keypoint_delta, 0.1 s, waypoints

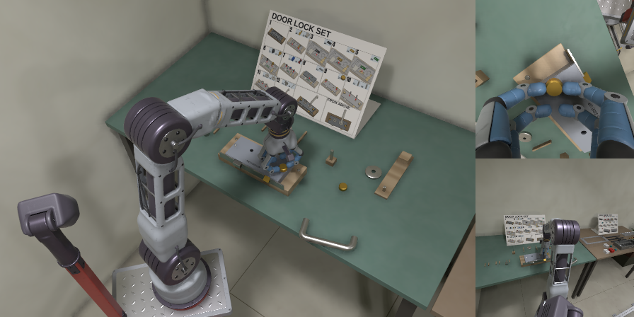R 23 1083 856, 0 100 1, -94 0 -34, 21, tips 19 -19 130, 18 18 130, -18 13 130, -18 -13 129. Base. Camera 1143, -8 77 63, 100 10 0

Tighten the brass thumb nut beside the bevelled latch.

R506500502485500486514499512t500515491i500476485m500481487r500519487 B500500500
